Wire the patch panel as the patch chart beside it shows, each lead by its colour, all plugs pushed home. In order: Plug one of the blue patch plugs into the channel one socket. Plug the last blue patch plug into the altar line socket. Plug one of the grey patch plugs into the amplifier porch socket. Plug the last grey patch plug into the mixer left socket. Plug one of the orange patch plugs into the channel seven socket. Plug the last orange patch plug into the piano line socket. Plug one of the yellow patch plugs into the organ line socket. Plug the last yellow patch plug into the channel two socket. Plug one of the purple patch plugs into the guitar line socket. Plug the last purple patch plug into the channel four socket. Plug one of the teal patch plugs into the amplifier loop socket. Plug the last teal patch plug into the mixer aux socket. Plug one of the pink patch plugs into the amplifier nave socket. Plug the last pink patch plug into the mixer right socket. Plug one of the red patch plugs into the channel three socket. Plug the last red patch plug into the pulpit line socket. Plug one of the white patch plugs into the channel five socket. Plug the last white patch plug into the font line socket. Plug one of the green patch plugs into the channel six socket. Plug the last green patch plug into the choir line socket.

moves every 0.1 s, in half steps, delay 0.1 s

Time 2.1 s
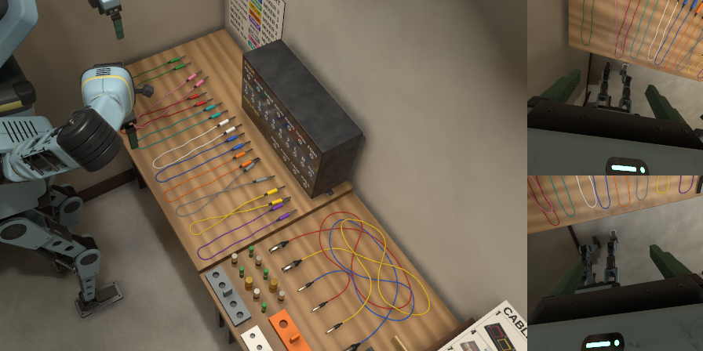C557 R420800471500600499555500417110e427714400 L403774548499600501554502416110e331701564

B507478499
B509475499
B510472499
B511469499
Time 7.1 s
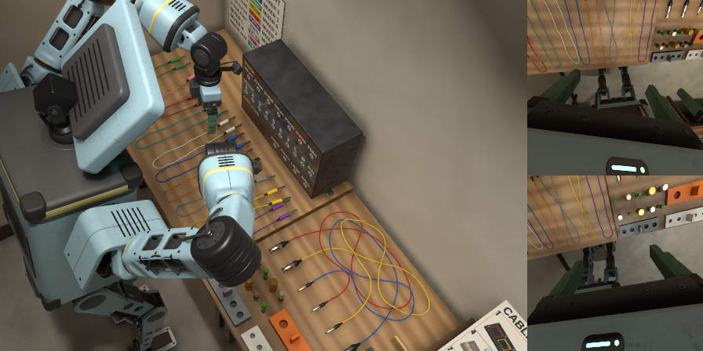C557 R488799415500600500553500415110e493714344 L474789473493598482523484404110e414718523

L497522454481520496500e522556530
L496516452481518496500e520558529
L494518452478518494500e520564529
L497510454476518493500e516564527
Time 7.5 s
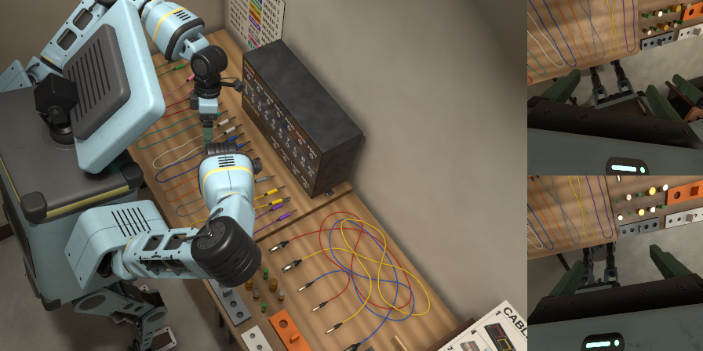C557 R488800415500600500553500415110e493714344 L473794463492595470509470405110e418731529

L497508456474516491500e514568528
L498506458474516491500e513574526
L500500459473514489500e509576525
L501496463473512487500e505578524
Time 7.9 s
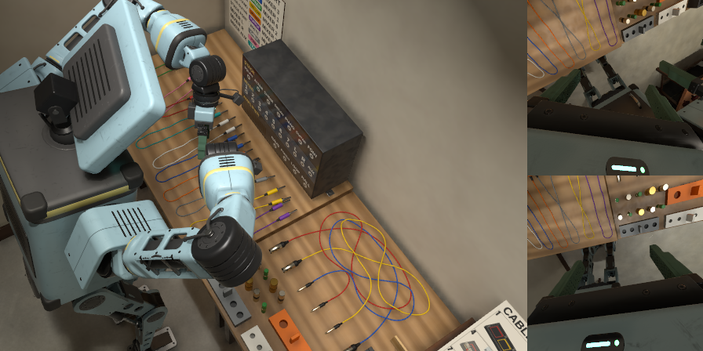C557 R488800415500600499553500415110e493714344 L473795455494589455496455411110e420742533

L502494471471508486500e498584523
L506488478471506486500e494584522
L507486484470504484500e489584518
L508490490472500483500e487590517
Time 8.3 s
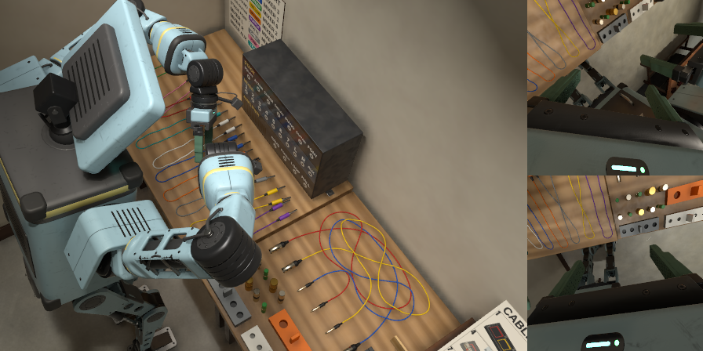C557 R488799415500600500553500415110e493714344 L473793448499577436483437425110e420764539

L512484500472498481500e480588514
L514486509472496481500e476588511
L516486517474492481500e469588508
L517488525476488480500e464586505
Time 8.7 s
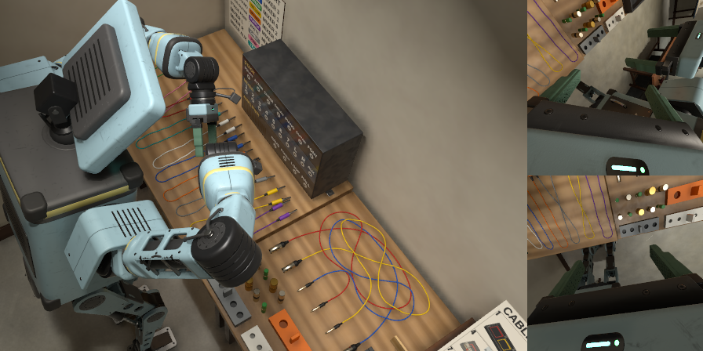C557 R488800415500600500553500415110e493714344 L476789448511561421474425439110e415783541

L517490535476484482500e458584502
L517496545478482482500e453582499
L517500556480478482500e449580498
L517506564482476483500e444576495
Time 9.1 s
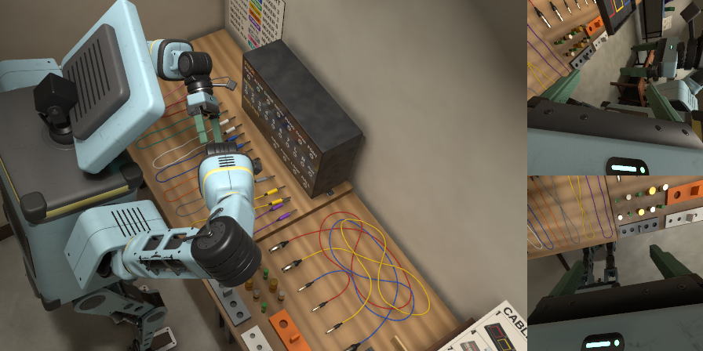C557 R488800415500600500553500415110e493714344 L479787455526546415471420448110e407796542

L514512571487474484500e439570492
L509516576489472486500e436564488
L504524583491470487500e432562487
L499530588496470489500e430556486
